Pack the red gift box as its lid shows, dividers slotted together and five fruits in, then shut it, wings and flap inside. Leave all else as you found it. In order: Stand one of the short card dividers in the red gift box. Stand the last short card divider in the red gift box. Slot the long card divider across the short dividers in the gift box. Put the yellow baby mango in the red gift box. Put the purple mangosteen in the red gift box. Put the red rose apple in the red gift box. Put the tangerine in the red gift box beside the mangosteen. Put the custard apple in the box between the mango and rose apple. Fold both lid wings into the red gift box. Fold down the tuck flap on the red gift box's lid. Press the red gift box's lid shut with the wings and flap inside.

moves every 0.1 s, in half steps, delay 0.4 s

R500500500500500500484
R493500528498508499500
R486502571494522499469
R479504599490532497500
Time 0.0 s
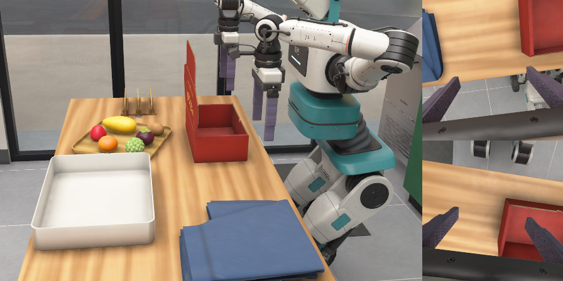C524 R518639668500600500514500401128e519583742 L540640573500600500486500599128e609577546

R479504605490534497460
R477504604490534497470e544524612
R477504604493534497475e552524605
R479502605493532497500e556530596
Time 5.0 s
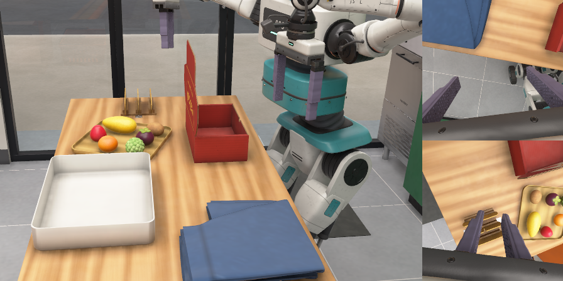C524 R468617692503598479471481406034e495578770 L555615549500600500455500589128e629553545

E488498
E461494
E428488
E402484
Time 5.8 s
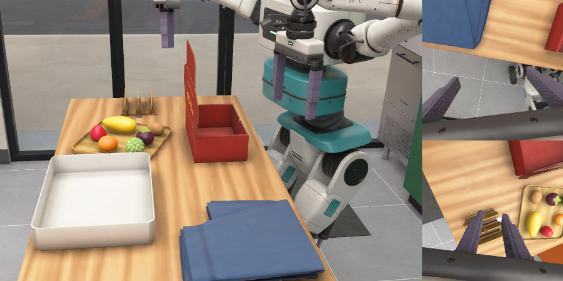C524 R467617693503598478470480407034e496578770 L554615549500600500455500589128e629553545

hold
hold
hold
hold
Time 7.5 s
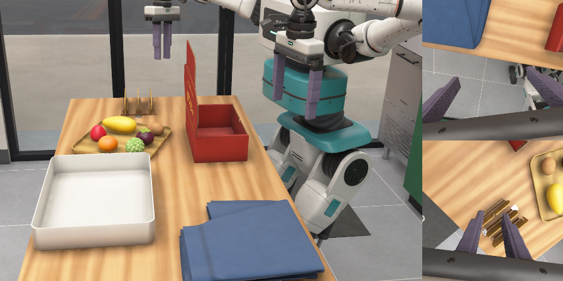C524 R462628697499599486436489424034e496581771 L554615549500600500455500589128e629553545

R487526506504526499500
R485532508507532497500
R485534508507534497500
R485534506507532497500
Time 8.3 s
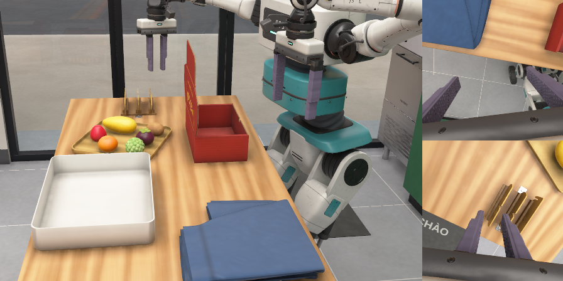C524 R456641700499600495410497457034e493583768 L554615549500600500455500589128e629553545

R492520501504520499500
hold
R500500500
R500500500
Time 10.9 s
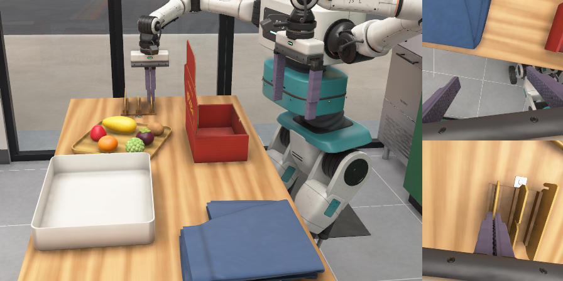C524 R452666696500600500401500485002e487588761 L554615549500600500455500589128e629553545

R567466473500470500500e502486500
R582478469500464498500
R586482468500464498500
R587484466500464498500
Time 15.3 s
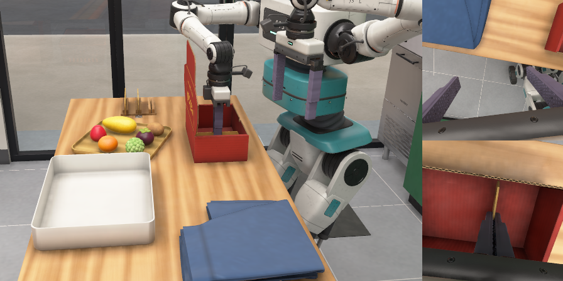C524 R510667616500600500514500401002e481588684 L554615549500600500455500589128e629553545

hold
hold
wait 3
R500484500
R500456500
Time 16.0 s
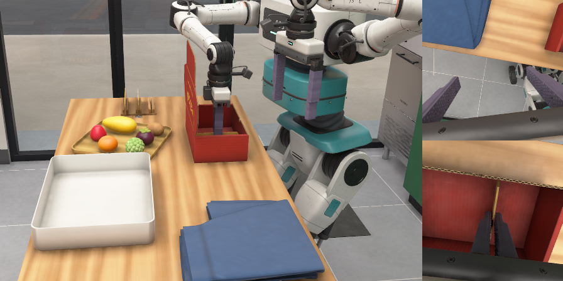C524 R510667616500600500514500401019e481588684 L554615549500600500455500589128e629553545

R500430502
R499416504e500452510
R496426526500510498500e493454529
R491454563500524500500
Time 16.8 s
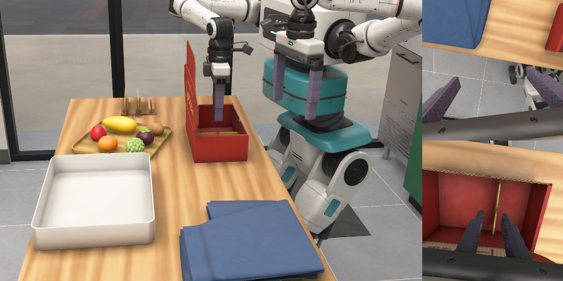C524 R510649620500600499509499400034e480578687 L554615549500600500455500589128e629553545

R483490603502538500500
R479492600502538498500e504496608
R475496599502538498500e514498612
R469498598502538500500
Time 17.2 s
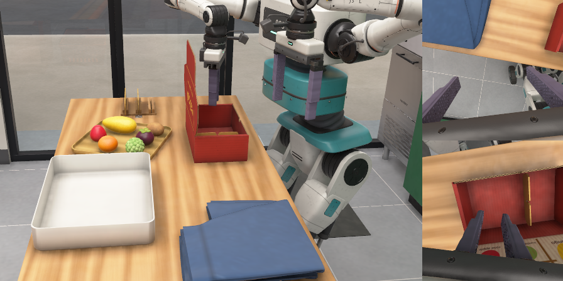C524 R506645644500600499478499402034e475575713 L554615549500600500455500589128e629553545

R462500593502538500500
R452502583502538500500
R440504569502538500500
R426508553502536500500
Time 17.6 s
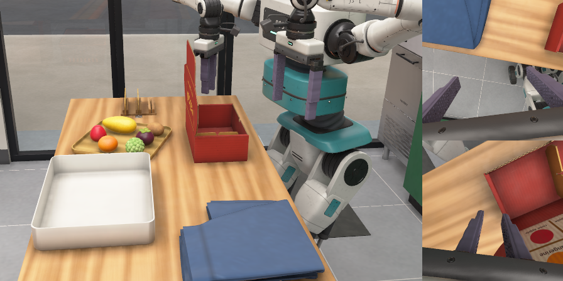C524 R502644663500600499454499411034e476574731 L554615549500600500455500589128e629553545

R414510540502536500500
R406512531500538500500e514506523
R400514526500538500500
R401512524502536502500
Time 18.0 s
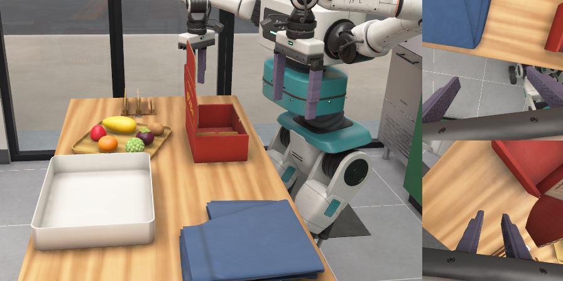C524 R488645681500600500429500430034e485580757 L554615549500600500455500589128e629553545

R401514524502536502500
R401514522500538502500
R401512522500538502500
R399512524502536502500
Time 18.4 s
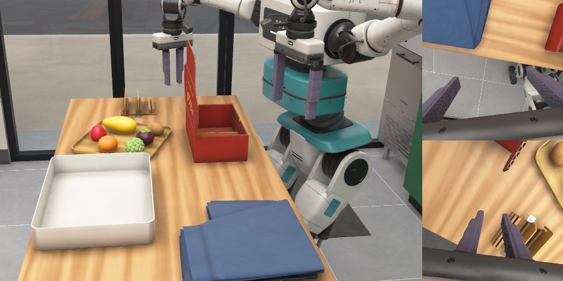C524 R467647688501600500412501453034e487581760 L554615549500600500455500589128e629553545

R422510517502528502500
R464506506500514502500
R492500501
hold
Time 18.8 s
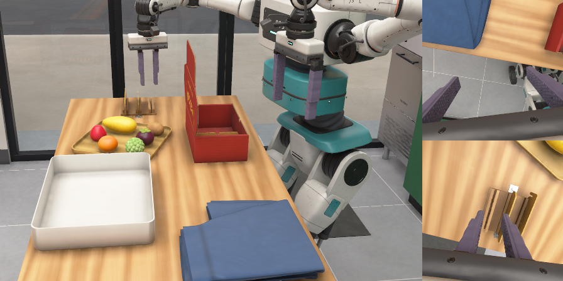C524 R445650693501600500402501480034e485583757 L554615549500600500455500589128e629553545

hold
R500500498
hold
R500500498
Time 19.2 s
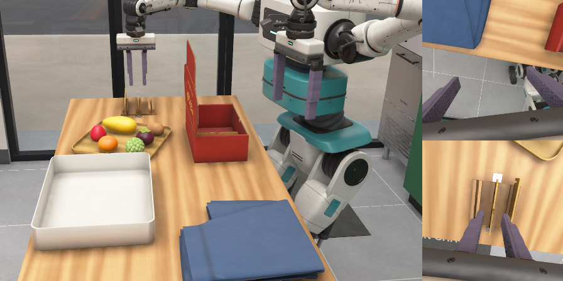C524 R440651695500600500401500486034e484583756 L554615549500600500455500589128e629553545

hold
R500500498
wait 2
R502522500
R502542500
R500550500
R498546500e498508498
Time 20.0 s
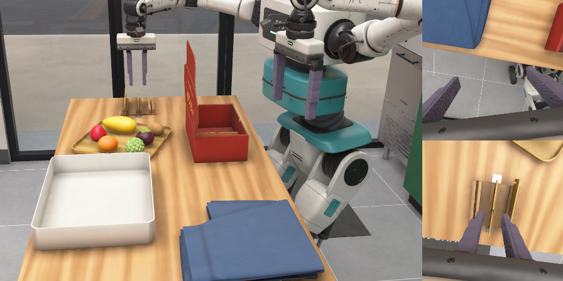C524 R441651694500600500401500486034e484583755 L554615549500600500455500589128e629553545

R500542500
R500536500
R500524500
R500508500
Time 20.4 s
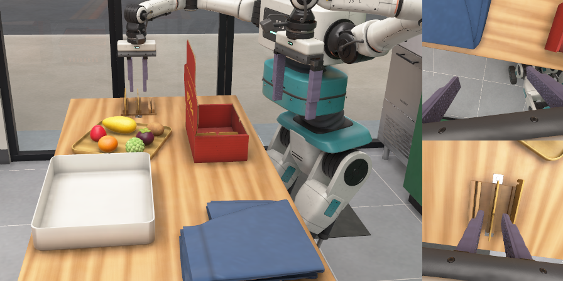C524 R441658694500600500401500486034e484586755 L554615549500600500455500589128e629553545

hold
R500500500500500500466
hold
hold
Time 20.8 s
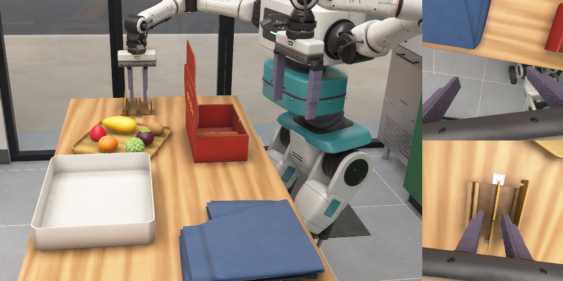C524 R441666694500600500401500486034e483587755 L554615549500600500455500589128e629553545

hold
hold
hold
R502496500
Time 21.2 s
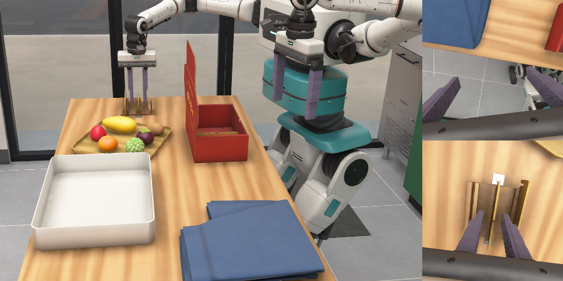C524 R441666694500600500401500486031e483587755 L554615549500600500455500589128e629553545

R502474500
R502446500
R506430499500498500500
R517428495500492500500
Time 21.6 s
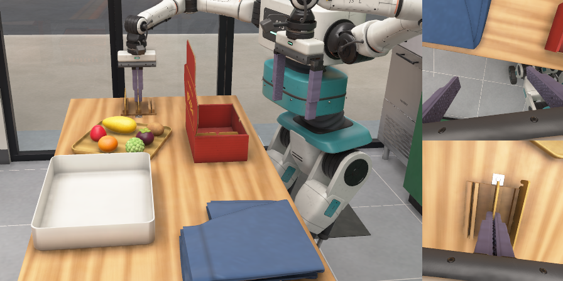C524 R441666694500600500401500486002e483587755 L554615549500600500455500589128e629553545

R540446488500482500500
R564466482500472498500
R579480479502466498500
R583486475500464498500e507490509
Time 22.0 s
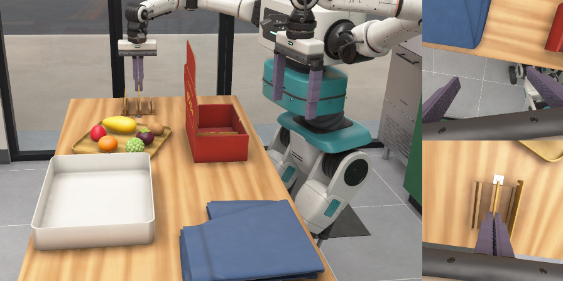C524 R442652693500600500401500483002e484583756 L554615549500600500455500589128e629553545

R585488476500462498500e505488507
R585488476500462498500
R585488476500464498500
R583488475500464498500
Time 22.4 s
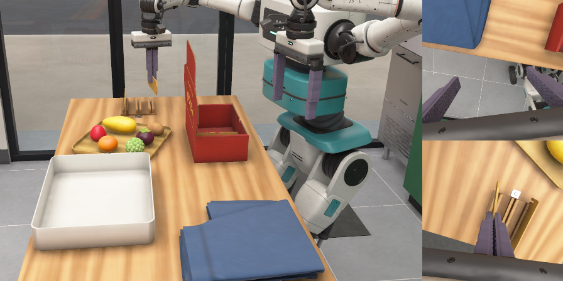C524 R456647690499600500407500463002e486582758 L554615549500600500455500589128e629553545

R582488473498462498500
R580490469498462498500
R577492462500464498500
R572494455500464498500e476480447
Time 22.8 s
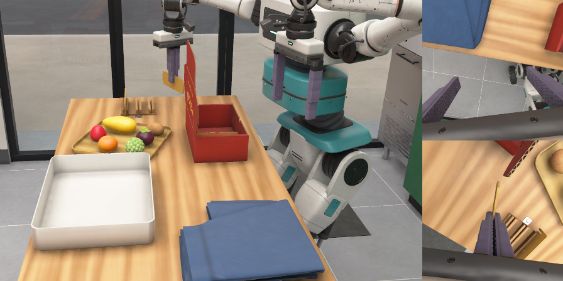C524 R475644684499600501421500439002e486580758 L554615549500600500455500589128e629553545

R565496448500462500500e474478435
R562498443500464500500e474480425
R549500447498470498500e481486432
R537500458498476498500
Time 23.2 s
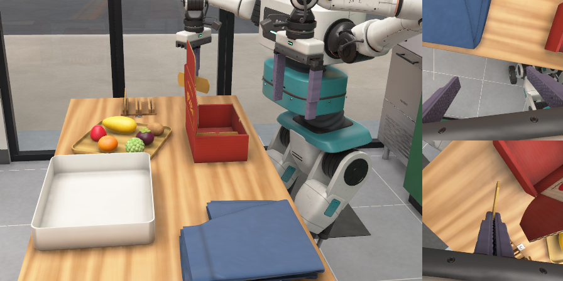C524 R492642677500600500441500419002e483578753 L554615549500600500455500589128e629553545

R531500463498480498500
R531500461500480500500
R531502448500474500500
R529502434498468500500
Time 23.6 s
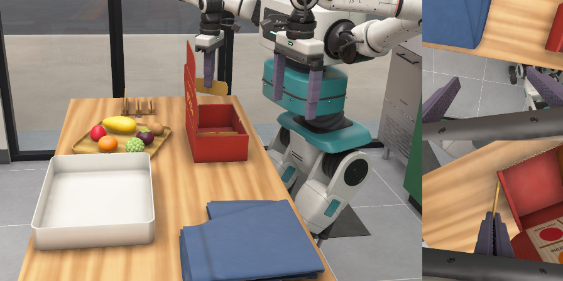C524 R505642665500600500465500406002e477573734 L554615549500600500455500589128e629553545

R519504422498464500500
R506506416498462500500
R489512417498464500500
R480514428498468500500e508508442
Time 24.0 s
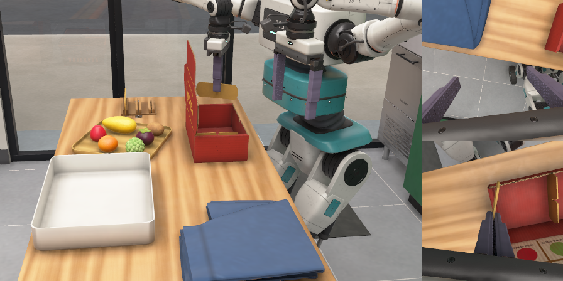C524 R511642655500600501481501402002e476572724 L554615549500600500455500589128e629553545

R483510459498480500500
R492502487
R498500500500500502500
hold
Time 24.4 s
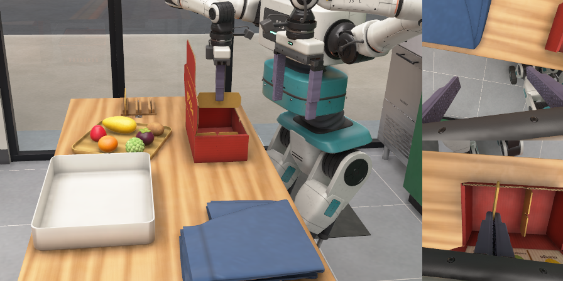C524 R511644638501600501509501400002e476574706 L554615549500600500455500589128e629553545

hold
hold
hold
R500500502
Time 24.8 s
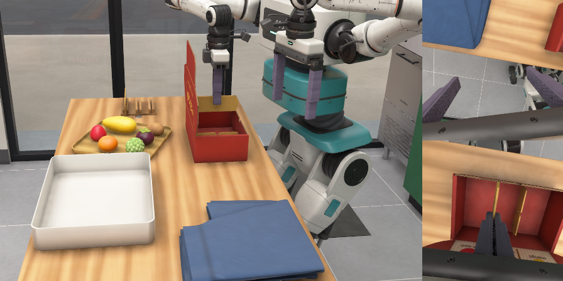C524 R509645634500600500514500401002e477574702 L554615549500600500455500589128e629553545

hold
R500498502
hold
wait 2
R494518499
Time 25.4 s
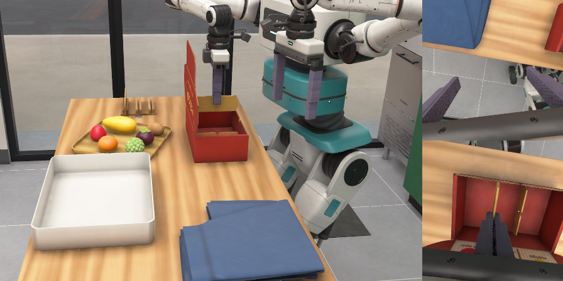C524 R509645634500600500514500401002e477574702 L554615549500600500455500589128e629553545

R490536498
R494548499
R498554500
R500554500
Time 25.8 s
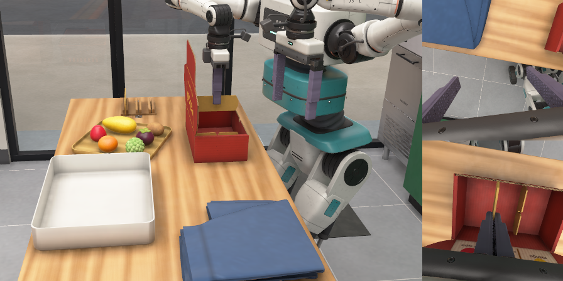C524 R509645634500600500514500401002e477574702 L554615549500600500455500589128e629553545

R500554500
R500546500
R500538500
R500528500
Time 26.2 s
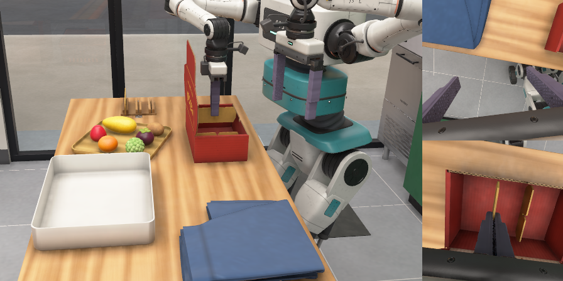C524 R508656634500600501514501401002e476580701 L554615549500600500455500589128e629553545

R500522500
hold
hold
R500500500
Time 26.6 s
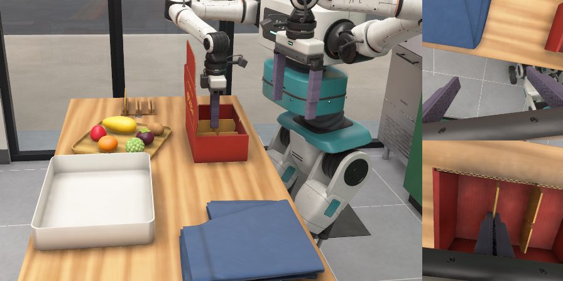C524 R508666634500600500514500401002e475586701 L554615549500600500455500589128e629553545

hold
hold
hold
R500500500500500500532
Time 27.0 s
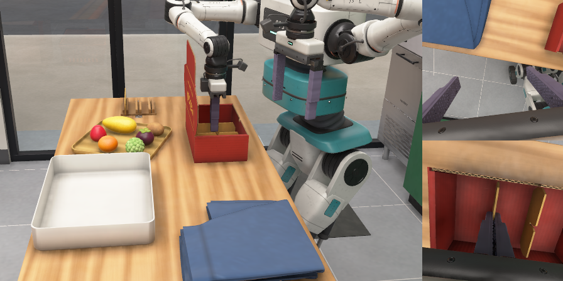C524 R508667634500600500514500401002e475587700 L554615549500600500455500589128e629553545

hold
hold
hold
hold
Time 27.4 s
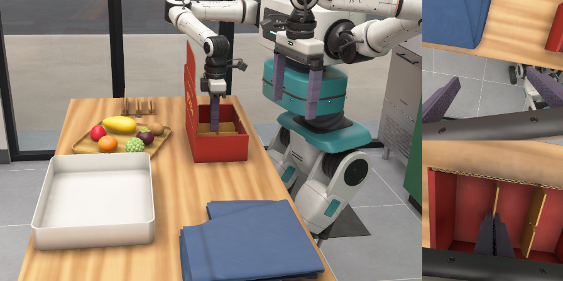C524 R508667634500600500514500401002e475587700 L554615549500600500455500589128e629553545

hold
R500496500
R500470500
R500442500
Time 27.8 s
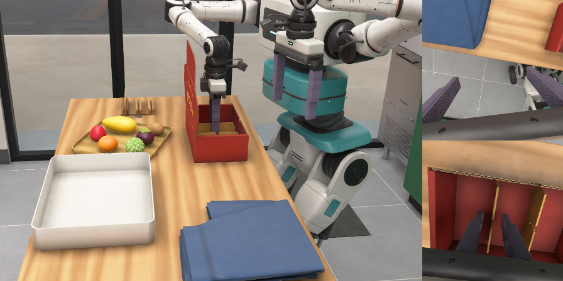C524 R508667634500600500514500401034e475587701 L554615549500600500455500589128e629553545

R500422502
R498418510500504500500
R493436539500516500500e499460544
R490460571500530500500e496470574
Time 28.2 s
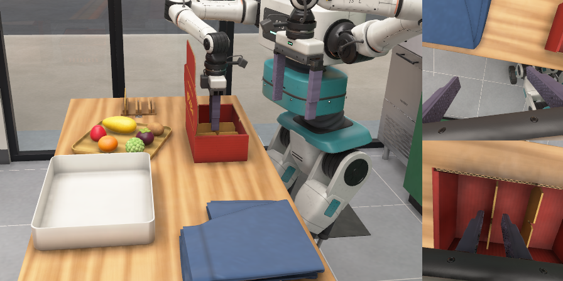C524 R508661634500600500514500401034e475583701 L554615549500600500455500589128e629553545

R486476587500536500500
R483482590500536498500
R481488590502536498500
R475492589502538500500
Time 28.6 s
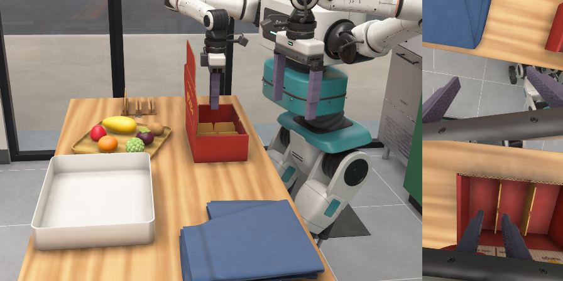C524 R507647643500600500502500400034e475575711 L554615549500600500455500589128e629553545

R469496588502538500500
R464500585502538500500e530506602
R456502572502538500500
R444504556502538500500
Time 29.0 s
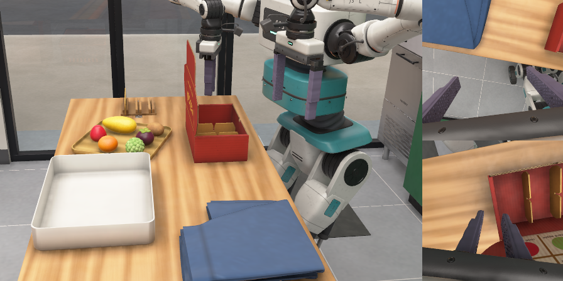C524 R502644662500600499474499403034e477575733 L554615549500600500455500589128e629553545

R429506539502536500500
R419508525502536500500
R413510514500538500500
R407510509500538500500
